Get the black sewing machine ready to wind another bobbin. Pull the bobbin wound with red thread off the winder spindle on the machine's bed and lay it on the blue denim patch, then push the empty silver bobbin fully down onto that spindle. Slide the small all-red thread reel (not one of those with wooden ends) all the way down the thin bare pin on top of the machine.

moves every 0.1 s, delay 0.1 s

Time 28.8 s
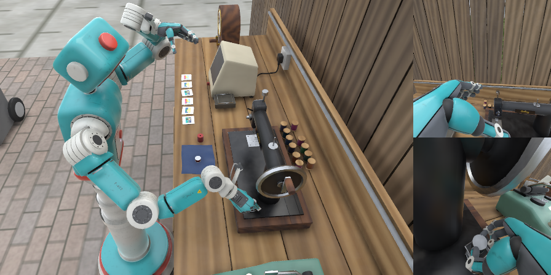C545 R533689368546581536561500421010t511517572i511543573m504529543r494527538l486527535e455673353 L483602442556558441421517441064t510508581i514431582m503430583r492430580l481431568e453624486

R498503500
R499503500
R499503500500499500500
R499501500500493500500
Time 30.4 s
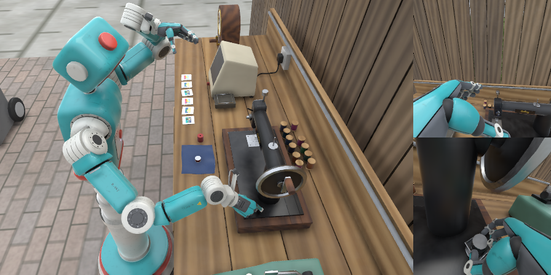C545 R532691368535581547580500440016t511513572i511548573m504529546r494527539l486527536e454671348 L483602442556558441421517441064t510508581i514431582m503430583r492430580l481431568e453624487

R499490500t501506500i500495500m500500503r500499504l500499503
R499490501i500495500
R498493501
Ri501495500
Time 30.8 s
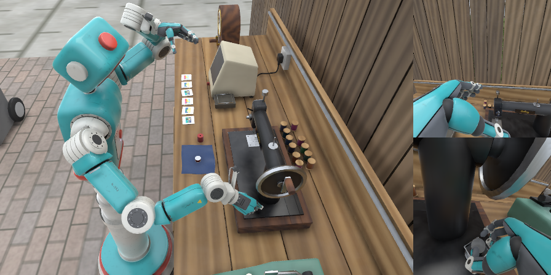C545 R532688368535581547580500440009t511517572i511544573m504529549r494526544l486526539e454670347 L483602442556558441421517441064t510508581i514431582m503430583r492430580l481431568e453623487

R498498501i501495500
Rt500501500
Rt500502500
Rt500503500
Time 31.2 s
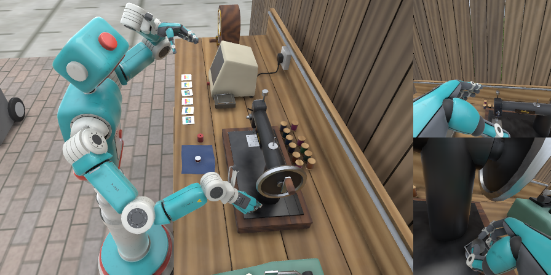C545 R532688369535581547580500440005t512519572i512539573m504529549r494526544l486525539e454670347 L483602442556558441421517441064t510508581i514431582m503430583r492430580l481431568e453624487

Rt500504500
R499501500t500502499i500497499
R499504500t500502500i500499500
R498505500t500502499i500497499m500500499r500500499
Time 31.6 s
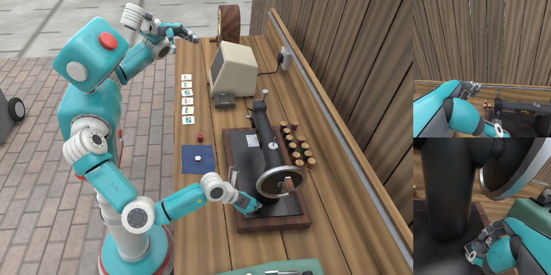C545 R532689368535581547580500440000t512523571i512537572m504529549r494526544l486525539e454670347 L483602442556558441421517441064t510508581i514431582m503430583r492430580l481431568e453624487

R498505500t500499501i500501501m499500500r499500500
R498505500t500500501m500500501
R499507500t499500501m500500501
R499508500i499502501
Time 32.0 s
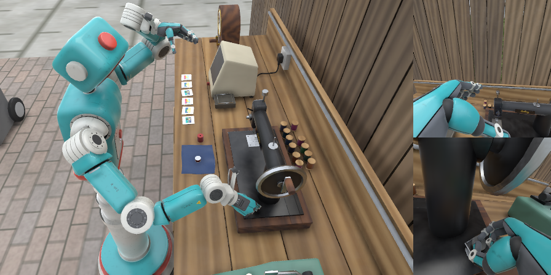C545 R532690368536581547580500440000t513524571i513537572m504529549r493526544l486525539e454670347 L483602443556558441421517441064t510508581i514431582m503430583r492430580l481431568e453623487

R499508500
R499508501i499503502
R499507500t497499502
R499501500t498500500i500500501m500500499
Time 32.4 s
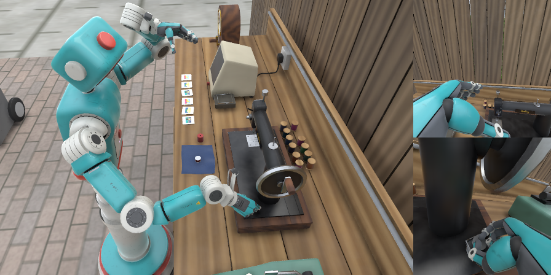C545 R532691368536581547580499440000t514525571i512537571m504529549r493526544l486525539e453671348 L482602443556558441421517441064t510508581i514431582m503430583r492430580l481431568e453624487

R499496500t498504499i500497500m500500498r500500498l501500498
R499492500
R498489499
R494489496t500497500i500503500
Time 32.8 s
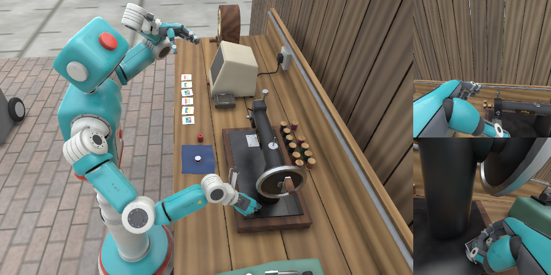C545 R532689368535581547580500440000t512527570i512535571m504529548r493526542l486525538e454670348 L483602442556558441421516441064t510508581i514431582m503430583r492430580l481431568e453624487

R491490492t499490502i498510501m500500501r500500501l500500501
R490494489t499484502i498515502l500500502
R491496490t499487501i498512501l500500501
R494498494t499491500i499507500m500500501r500500501l500500501
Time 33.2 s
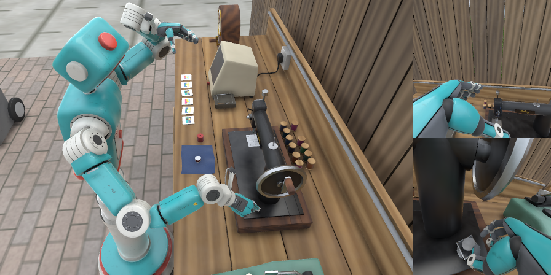C545 R529686364535581547580500440015t511514572i511549573m504529548r493526543l486525539e451669343 L483602442556558441421517441064t510508581i514431582m503430583r492430580l481431568e453623487

hold
hold
hold
hold
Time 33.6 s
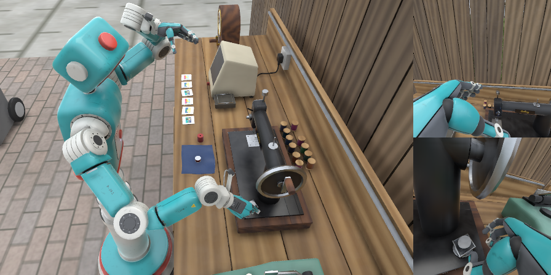C545 R529686364535581547580500440019t510510572i510551573m504529549r493526543l486525539e451669343 L483602442556558441421517441064t510508581i514431582m503430583r492430580l481431568e453624487

R492498501
R484497502
R475496505
R468496511500498500500t500498500i500502500
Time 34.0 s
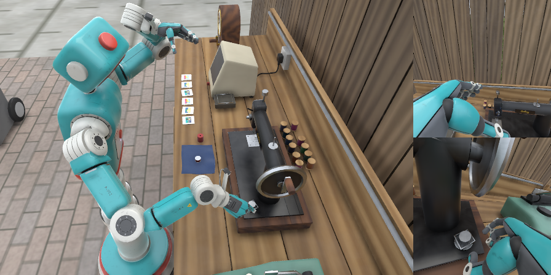C545 R524685364535581547580500439020t510510572i510551573m504529549r493526543l486525539e449669341 L483602442556558441421517441064t510508581i514431582m503430583r492430580l481431568e453623487

R468497521500496500500
R471498531500494500500
R476500539500492500500e500507505
R479502544499490500500
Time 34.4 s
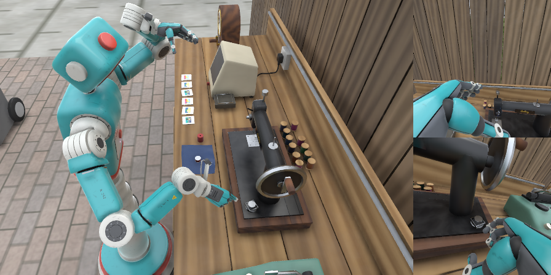C545 R512684374532581549583500445022t510509572i510553573m504529549r493526543l486525539e442671338 L483602442556558441421517441064t510508581i514431582m503430583r492430580l481431568e453624487

R480502545499490500500
R481501546500490500500
R481502546500490501500
R482503546499490501500
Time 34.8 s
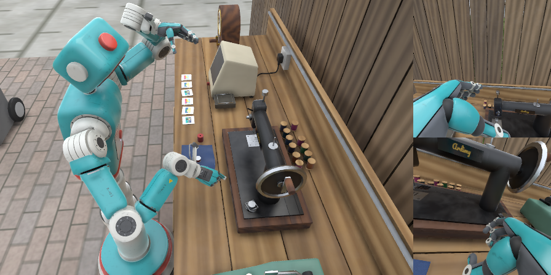C545 R504685394525582552590500457022t510508572i510553573m504529549r493526543l486525539e444676344 L483602442556558441421517441064t510508581i514431582m503430583r492430580l481431568e453624486

R484504546500490500500
R486506546500491500500
R487507546500491500500
R489508547500491500500e509505530
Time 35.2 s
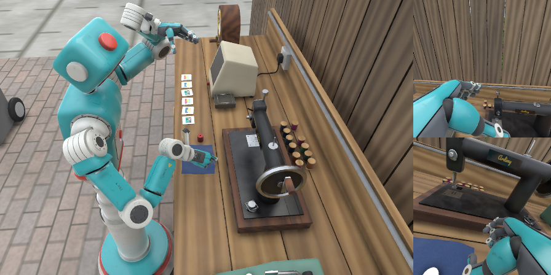C545 R497688413517582555595500470022t510508572i510553573m504529549r493526543l486525539e448681356 L483602443556558441421517441064t510508581i514431582m503430583r492430580l481431568e453624486

R490509547500490500500
R490509546500490500500
R490508543501492500500
R491508539501493500500
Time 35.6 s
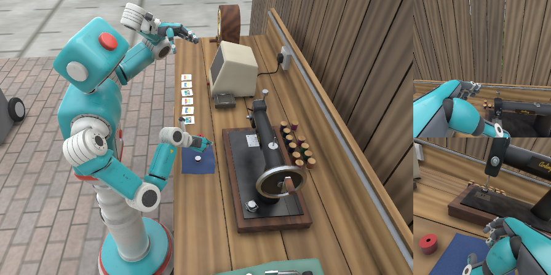C545 R493692433509582556599500484022t510508572i510553573m504529549r493526543l486525539e450683369 L483602443556558441421516441064t510508581i514431582m503430583r492430580l481431568e453624486

R494508529500494500500
R496507519500496500500
R498505509
R499503503
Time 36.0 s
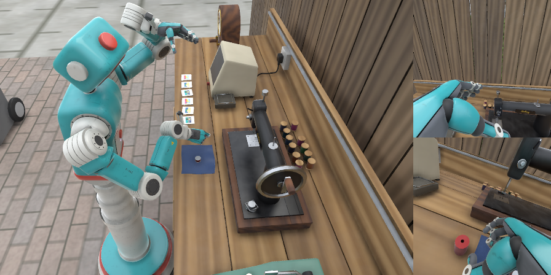C545 R491695445505582557600500491022t510508572i510553573m504529549r493526543l486525539e450683379 L483602443556558441421516441064t510508581i514431582m503430583r492430580l481431568e453624486

R499501500
hold
hold
hold
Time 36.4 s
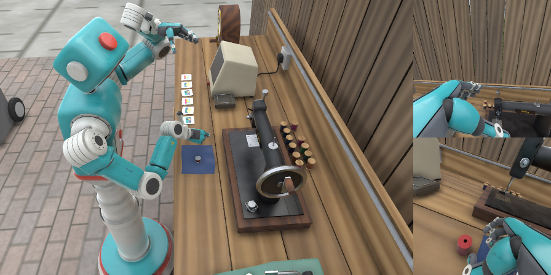C545 R491696445505582557600500491022t510508572i510553573m504529549r493526543l486525539e450684380 L483602443556558441421516441064t510508581i514431582m503430583r492430580l481431568e453624486

hold
hold
hold
R499500498
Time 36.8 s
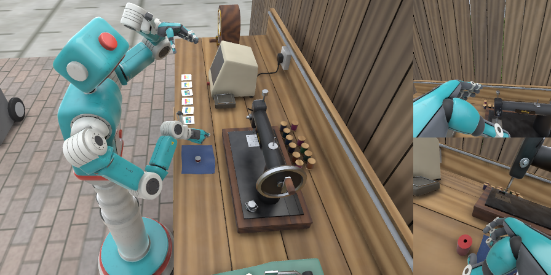C545 R491696445505582557600500491022t510508572i510553573m504529549r493526543l486525539e450684380 L483602443556558441421516441064t510508581i514431582m503430583r492430580l481431568e453624486

hold
R499499498
hold
hold
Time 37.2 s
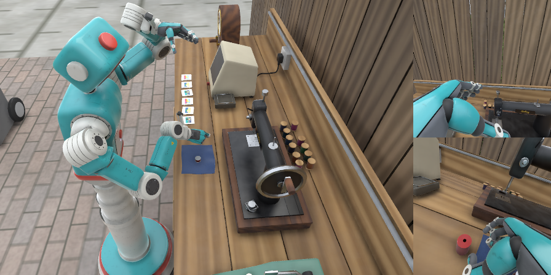C545 R491696445505582557600500491022t510508572i510553573m504529549r493526543l486525539e450684379 L483602443556558441421516441064t510508581i514431582m503430583r492430580l481431568e453624486

hold
R500502504
R501505509
R501508513
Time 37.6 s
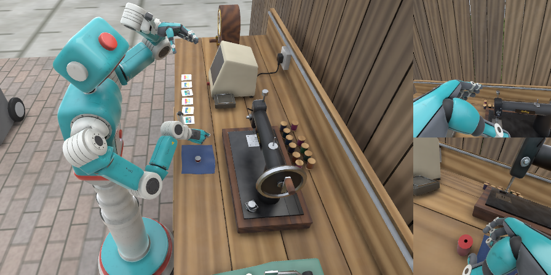C545 R491697446505582557600500491022t510508572i510553573m504529549r493526543l486525539e450684380 L483602443556558441421516441064t510508581i514431582m503430583r492430580l481431568e453624486

R501510513
R500509508
R499507503
R499504499
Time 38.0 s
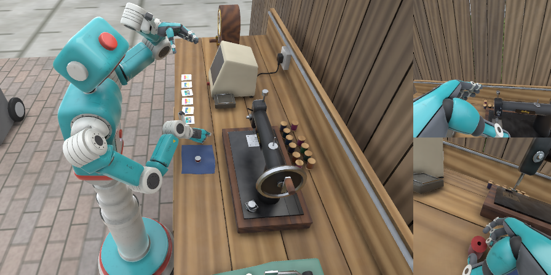C545 R492701451505582557600500491022t510508572i510553573m504529549r493526543l486525539e449683384 L483602443556558441421516441064t510508581i514431582m503430583r492430580l481431568e453624486

R499502499
R499501499
Re504497499
Rt501505500i501495500
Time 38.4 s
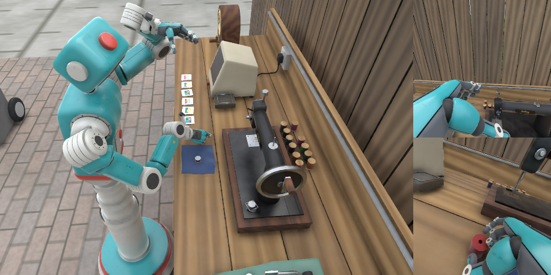C545 R492702451505582557600500491022t510508572i510553573m504529549r493526543l486525539e449683385 L483602443556558441421516441064t510508581i514431582m503430583r492430580l481431568e453624486

hold
Ri500495500
Rt500504500i500495500
Rt500504500i500495500
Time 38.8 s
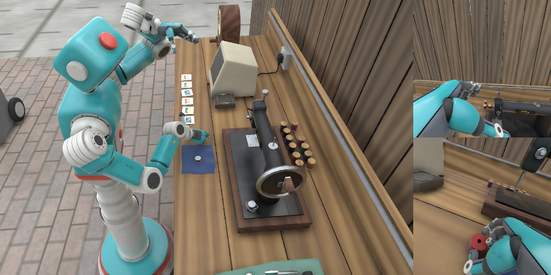C545 R492702451505582557600500491015t511513572i511548573m504529549r493526543l486525539e450683384 L483602443556558441421516441064t510508581i514431582m503430583r492430580l481431568e453624486

Ri500495500
Rt500503500i500495500
Rt500499499i500499499
Rt500503499i501496498m500500498r500501499l501501499
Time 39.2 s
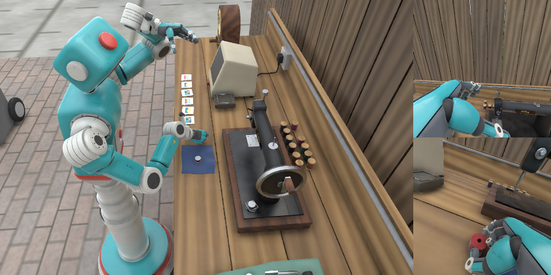C545 R492702451505582557600500491011t511516573i511544573m504529549r493526543l486525539e450683384 L483602443556558441421516441064t510508581i514431582m503430583r492430580l481431568e453624486

Rr500500498l501500498
Rt501505499i501496499m500500498
Rt501505499m500500498r500500498l500500498
Rm500500498r500500498
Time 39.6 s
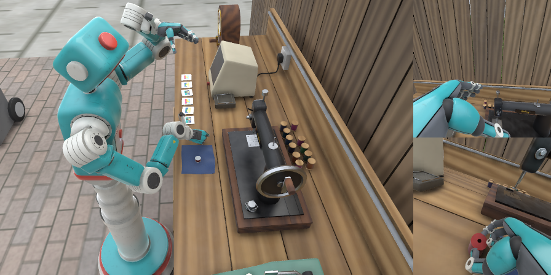C545 R492702451505582557600500491010t511516572i512543573m504529547r493526542l486526538e450683384 L483602443556558441421516441064t510508581i514431582m503430583r492430580l481431568e453624486

Ri500495499m500500498
Rm500500498r500501499l500501499
hold
R499498499
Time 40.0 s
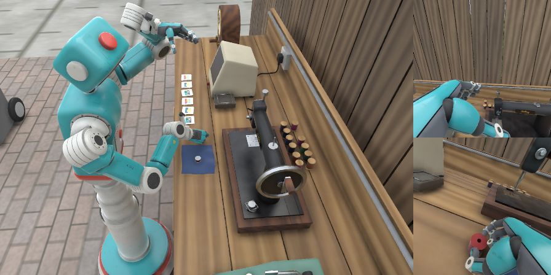C545 R492702451505582557600500491010t511516572i511543573m504529544r493527540l486526536e450683384 L483602443556558441421516441064t510508581i514431582m503430583r492430580l481431568e453624486

R499496499
R499494499
R499492499
R499492499
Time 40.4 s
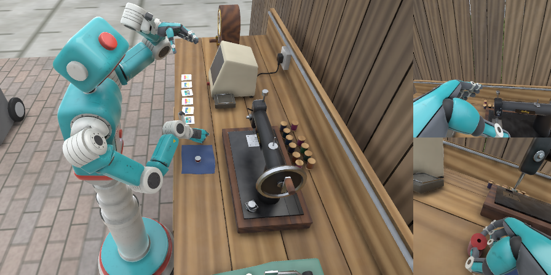C545 R492700451505582557600500491010t511516572i511543573m504529544r493527540l486527536e450683384 L483602443556558441421516441064t510508581i514431582m503430583r492430580l481431568e453624486

hold
hold
hold
R499495497
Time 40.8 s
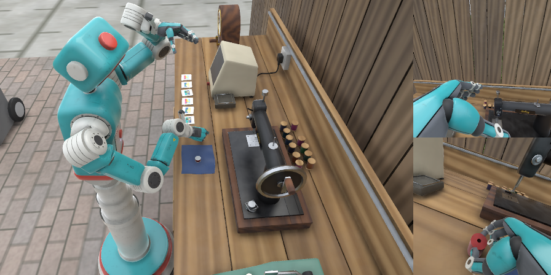C545 R492699451505582557600500491010t511516572i511543573m504529544r493527540l486527536e451682384 L483602443556558441421516441064t510508581i514431582m503430583r492430580l481431568e453624486

R500490495
R501482491500501500500
R503474487500503500500
R505466481500505500500
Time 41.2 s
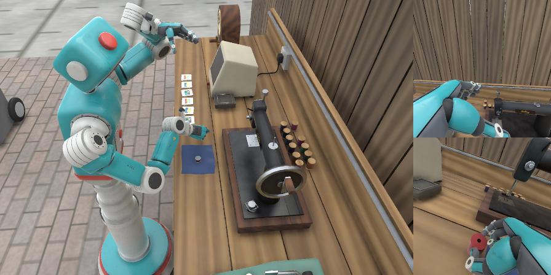C545 R492693449506582557599500490010t511516572i511543573m504529544r493527540l486527536e452682383 L483602443556558441421516441064t510508581i514431582m503430583r492430580l481431568e453624486

R507461475500507499500
R509459471500508499500e516487491
R511460469500509500500e523480485
R513463466500511500500e526474479
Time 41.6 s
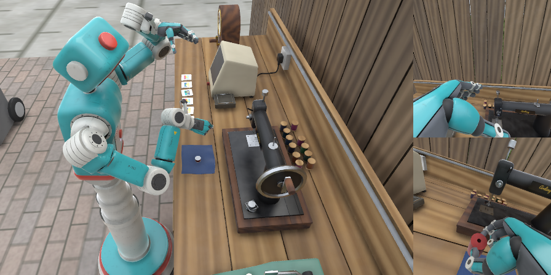C545 R496677438512582556598500479010t511516572i511543573m504529544r493527540l486527536e456678381 L483602443556558441421516441064t510508581i514431582m503430583r492430580l481431568e453624486

R515465464500511500500e524471476
R517467463500511500500e518474478
R518468463500512500500e512478483
R518468463500512500500
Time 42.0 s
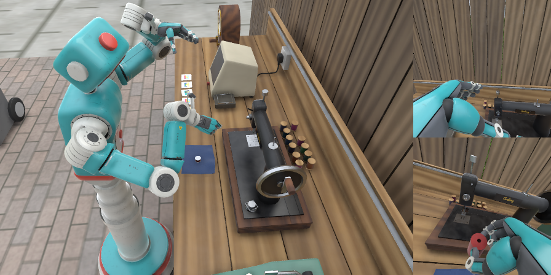C545 R504663423521582553593500464010t511516572i511543573m504529544r493527540l486527536e466667371 L483602443556558441421516441064t510508581i514431582m503430583r492430580l481431568e453624486

R518468462500512500500
R518469462500512500500
R518469463500512500500
R518469463500512500500
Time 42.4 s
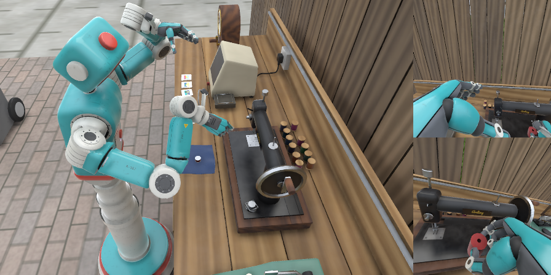C545 R512650407530582549585500448010t511516572i511543573m504529544r493527540l486527536e469659366 L483602443556558441421516441064t510508581i514431582m503430583r492430580l481431568e453624487

R519470463500511500500
R523475465500510499500
R527481468500508499500t500504499i501495497r500501499
R532489472500505500500
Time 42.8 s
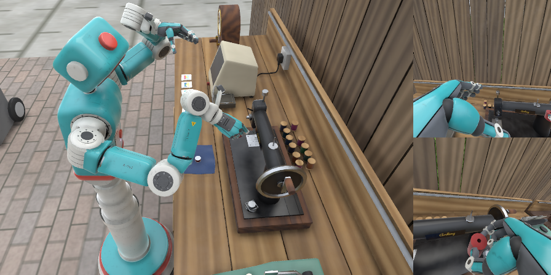C545 R522638392537582544576500435010t511516572i511543573m504529544r493527540l486527536e472650362 L483602443556558441421517441064t510508581i514431582m503430583r492430580l481431568e453623487

R534496477500503500500
R530500485
R523502492
R514501498
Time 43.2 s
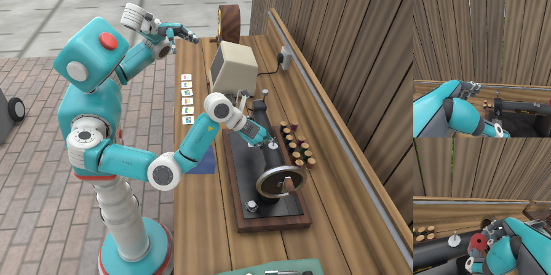C545 R536637384538582543574501433010t511516572i511542573m504529544r493528539l486527536e473644362 L483602442556558441421517441064t510508581i514431582m503430583r492430580l481431568e453623487

R506500502
R502500503
R500500502
R499499501
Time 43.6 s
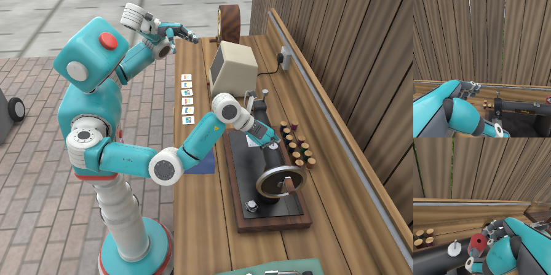C545 R540637385538582543574500433010t511516572i511542573m504529544r493528539l486527536e473642364 L483602443556558441421517441064t510508581i514431582m503430583r492430580l481431568e453623487

hold
hold
R498500500
hold
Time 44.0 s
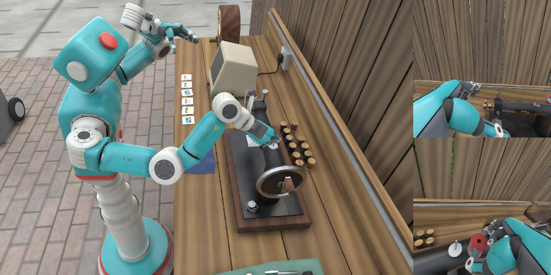C545 R540637385538582543574500433010t511516572i511542573m504529544r493528539l486527536e473641365 L483602443556558441421517441064t510508581i514431582m503430583r492430580l481431568e453623487

hold
hold
hold
hold
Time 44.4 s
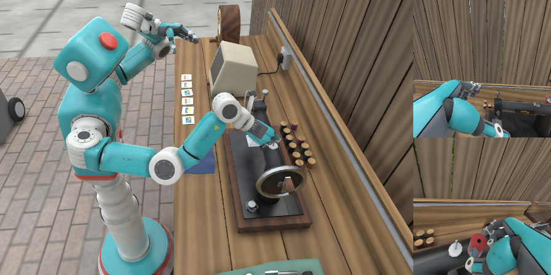C545 R540637385538582543574500433010t511516572i511542573m504529544r493528539l486527536e473642365 L483602443556558441421517441064t510508581i514431582m503430583r492430580l481431568e453623487

R497500500
hold
R498499500
hold
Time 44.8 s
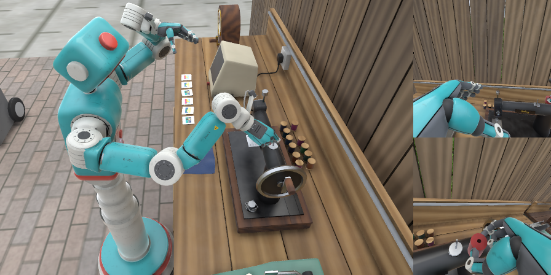C545 R539637385538582543574500433010t511516572i511542573m504529544r493528539l486527536e473642365 L483602443556558441421517441064t510508581i514431582m503430583r492430580l481431568e453623487

hold
hold
R500500502
R502500504
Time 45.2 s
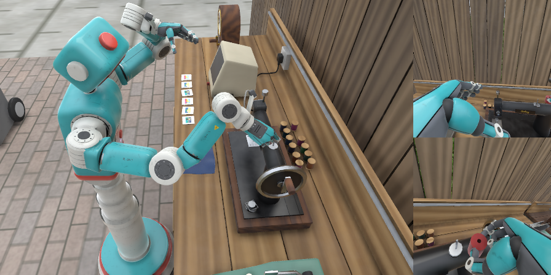C545 R540637385538582543574500433010t511516572i511542573m504529544r493528539l486527536e473642365 L483602443556558441421517441064t510508581i514431582m503430583r492430580l481431568e453623487

R505500507
R508501509
R509501510
R508501509
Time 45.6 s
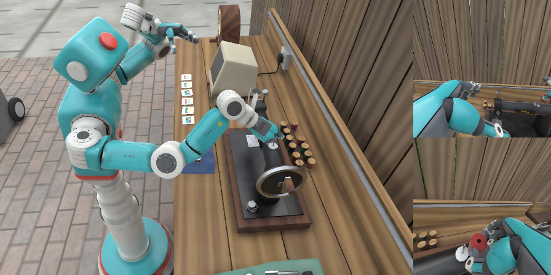C545 R543638389538582543574501433010t511516572i511542573m504529544r493528539l486527536e474640368 L483602443556558441421517441064t510508581i514431582m503430583r492430580l481431568e453623487

R505500507
R503500505
R501501502
R499502500
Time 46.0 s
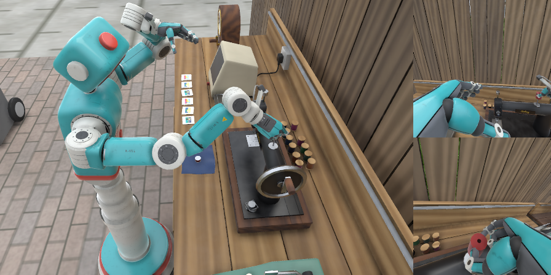C545 R546638392538582543574500433010t511516572i511542573m504529544r493528539l486527536e475636372 L483602443556558441421517441064t510508581i514431582m503430583r492430580l481431568e453623487

R497503499
R497503499
R498503499
R498503499
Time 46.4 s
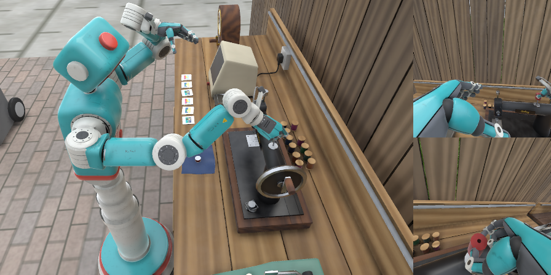C545 R546639392538582543574500433010t511516572i511542573m504529544r493528539l486527536e475637373 L483602443556558441421517441064t510508581i514431582m503430583r492430580l481431568e453623487

R497504499
R497504499
R498504499
hold
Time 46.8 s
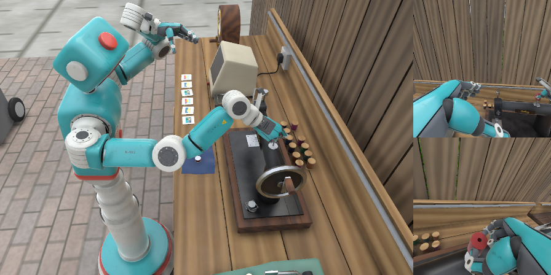C545 R546640391539582543574500433010t512516572i512543572m504529544r493528539l486527536e475638372 L483602443556558441421517441064t510508581i514431582m503430583r492430580l481431568e453623487

hold
hold
R498500500
R498498500
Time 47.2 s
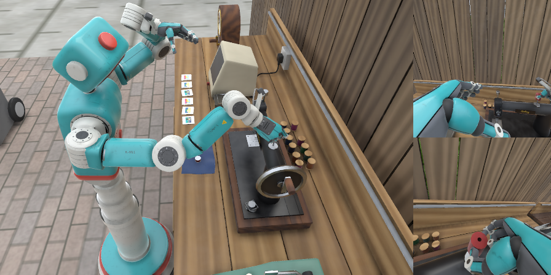C545 R546640392539582543574500433010t512516572i512543572m504529544r493528539l486527536e475638372 L483602443556558441421516441064t510508581i514431582m503430583r492430580l481431568e453624487

R498498499
R497499499
hold
hold
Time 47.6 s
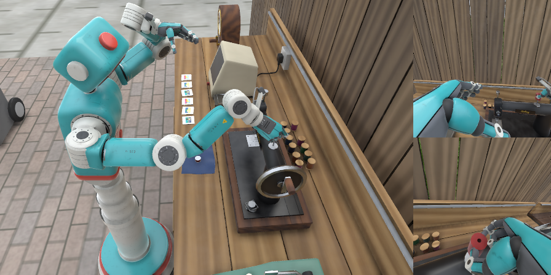C545 R546640392538582543574500433010t511516572i511543572m504529544r493528539l486527536e475638372 L483602443556558441421516441064t510508581i514431582m503430583r492430580l481431568e453624487

hold
R497498499
R497497499
hold
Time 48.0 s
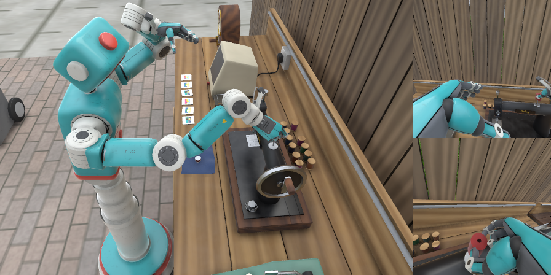C545 R546639391538582543574500433010t511516572i511543572m504529544r493528539l486527536e475638372 L483602443556558441421517441064t510508581i514431582m503430583r492430580l481431568e453623487

hold
R497500499
R497502499
R498503499
